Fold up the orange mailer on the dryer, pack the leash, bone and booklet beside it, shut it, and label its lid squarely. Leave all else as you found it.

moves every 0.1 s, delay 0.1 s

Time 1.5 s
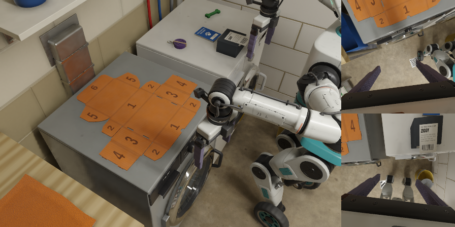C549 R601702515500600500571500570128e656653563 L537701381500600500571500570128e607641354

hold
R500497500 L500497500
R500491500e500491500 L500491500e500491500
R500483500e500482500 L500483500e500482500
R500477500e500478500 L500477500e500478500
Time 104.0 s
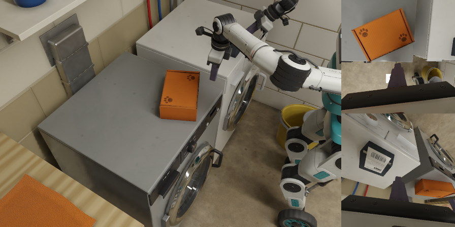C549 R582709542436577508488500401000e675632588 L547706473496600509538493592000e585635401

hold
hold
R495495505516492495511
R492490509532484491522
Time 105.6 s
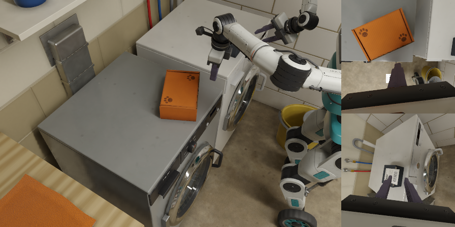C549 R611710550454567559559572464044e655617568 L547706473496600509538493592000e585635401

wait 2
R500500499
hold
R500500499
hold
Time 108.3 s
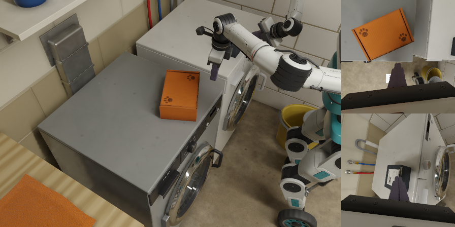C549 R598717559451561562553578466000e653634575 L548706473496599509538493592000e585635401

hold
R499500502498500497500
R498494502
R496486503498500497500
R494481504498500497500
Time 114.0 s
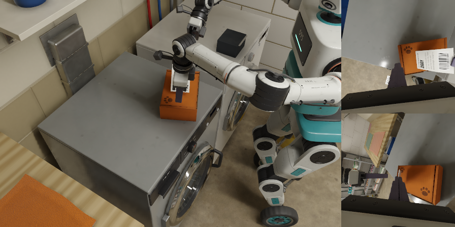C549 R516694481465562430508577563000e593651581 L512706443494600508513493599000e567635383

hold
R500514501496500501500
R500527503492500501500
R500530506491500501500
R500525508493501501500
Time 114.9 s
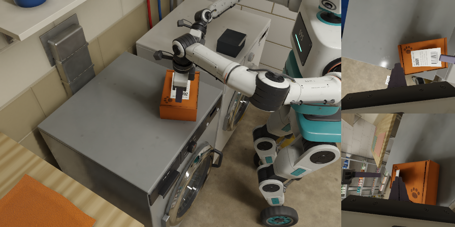C549 R516711486463550422507585552000e599668586 L512706443494600508513493599000e567635383

R501515506496500501500
R501513505496500501500
R500507502
hold
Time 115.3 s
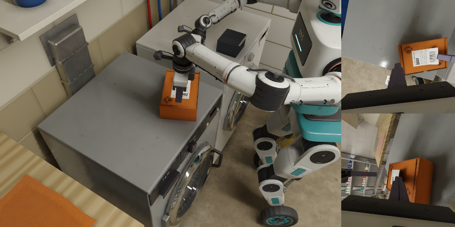C549 R516717488463545419506588546000e602675586 L512706443494600508513493599000e567635383

hold
R500500500
L500502504
L501510523
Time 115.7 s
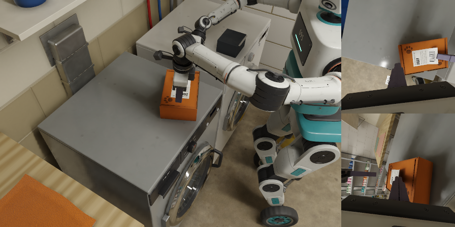C549 R516717488463545419506588546000e602675586 L512706444494600508513493599000e567635384

L503520543
L503525550
L503526545
L502525527
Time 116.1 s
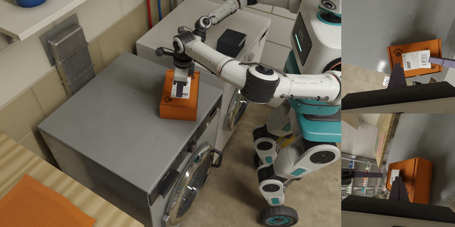C549 R516717488463545419506588546000e602675586 L513715461495600508513493599000e562640399

R500500500500500500512 L501522509
R500498500 L500513501
R500497500
hold
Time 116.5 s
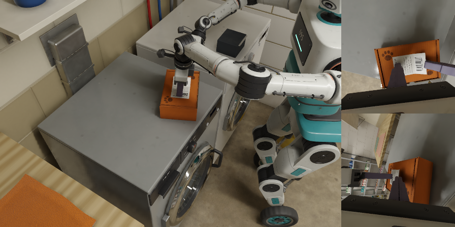C549 R516717488463545419506588547000e602675586 L513721466494600508513493599000e562643401

R500496502
R504493513500500499500 L500504499
R508490527502500497495
R507495541509498491500
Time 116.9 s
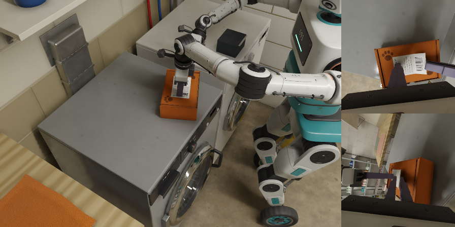C549 R518714492463546419506588547012e605672589 L513721466494599508513493599000e562643401

R503504548514496486500
R501521539513497487500e492486497
R500536522509498491495e490498493
R499534503505499495500
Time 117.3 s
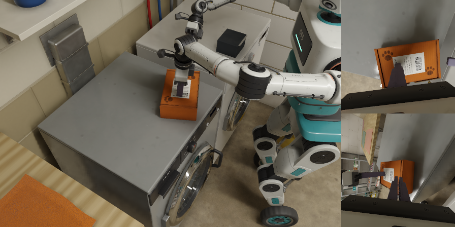C549 R519719509476564427518577561000e603667589 L513721466494599508513493599000e562643401

R498524491 L500504500
R498512492 L501504507
R499504498 L502504517
L503504525
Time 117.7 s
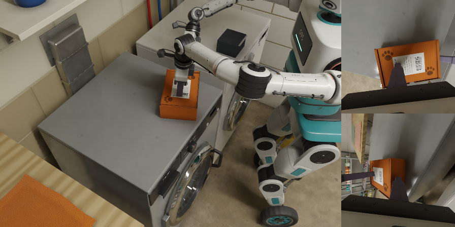C549 R519727508478567429520574564000e601669587 L513721468494600507513494599000e561643404

L504505527501500500500
L504505527
L504504527
L504504528
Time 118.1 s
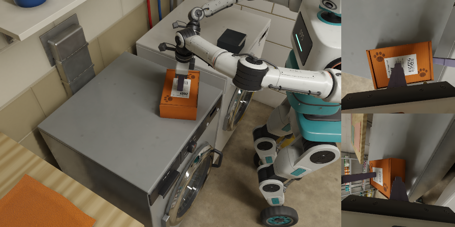C549 R519728508478567429520574564000e601669587 L514721477494600506513495599000e561644413

L504505527
L505504526
L505504526
L504505518
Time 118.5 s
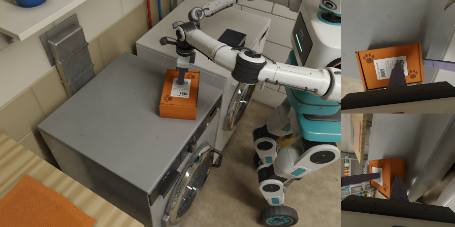C549 R519728508478567429520574564000e601669587 L516721486494600506513495599000e562646422

L502504510
hold
L501504505
L501501504
L502486501
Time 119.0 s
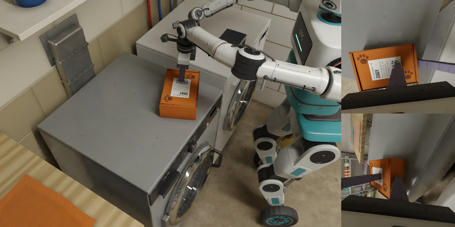C549 R519728508478567429520574564000e601669587 L516721489494600506513495599000e563646423

R500498499500500500510 L503469494501500500527e502478489
R503488513500500500508 L504464475500500501500
R506478526501501500537 L508471459499500502540
R511471527503504499500 L510476451499500502540
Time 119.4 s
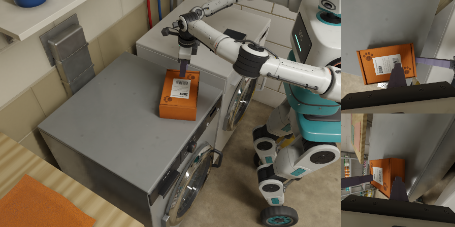C549 R520725512478567429520574564000e604667590 L518709482492599507513494599010e563636411

R515468522504506498540 L510478449498500502540
R517467518505507498540 L510479449498500502535
R517468517505507497540 L510479449498500502539
R517469517505508497540 L510479449497500501500
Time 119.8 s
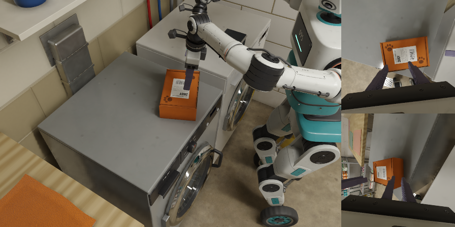C549 R526710521473572436528569567044e614658596 L522700460488599505513497599086e568628388

R516471515505507498540e518482508 L510481453497500501500e518488462
R509483509503504499527 L506488471
R502495503501501499500
hold
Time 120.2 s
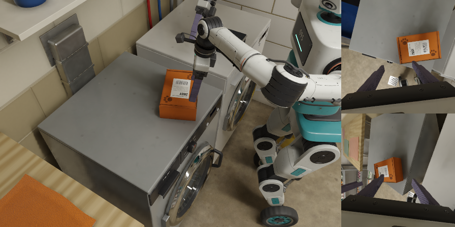C549 R532700526469577443536564568100e619653599 L525693444486599503513499599100e573625378

hold
hold
hold
hold
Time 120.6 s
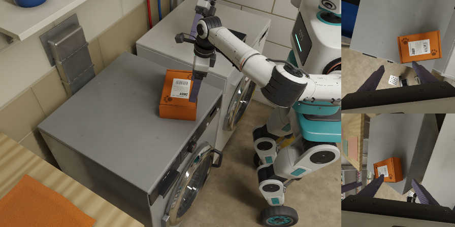C549 R532700526470577443536564568100e619653599 L525693444486599502513500599100e573625378

hold
hold
hold
hold
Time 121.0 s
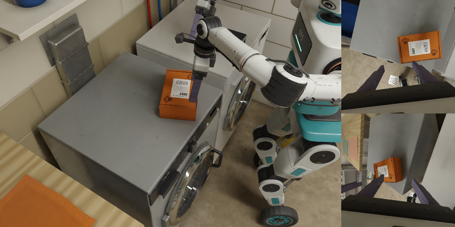C549 R531701526470577443536564568100e619653599 L525693444487599502513500599100e573625378

hold
hold
hold
hold
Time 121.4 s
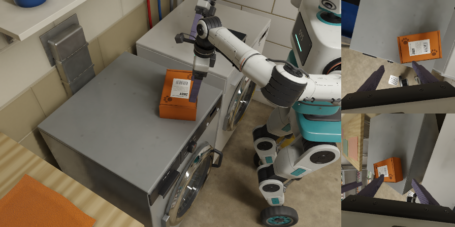C549 R531701526470577443536564568100e619653599 L525693444486599502513500599100e573625378

done
